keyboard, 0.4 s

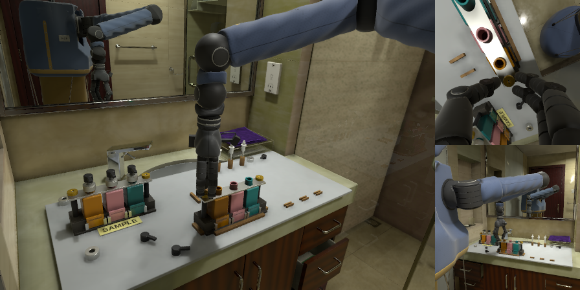R -9 400 690, 0 100 0, 6 0 -100, 25, tips 0 -25 176, 15 24 178, -15 21 177. Base. Camera 1348, 2 37 93, 100 -6 0

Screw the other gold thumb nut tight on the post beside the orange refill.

> a2 r6 s1 q37
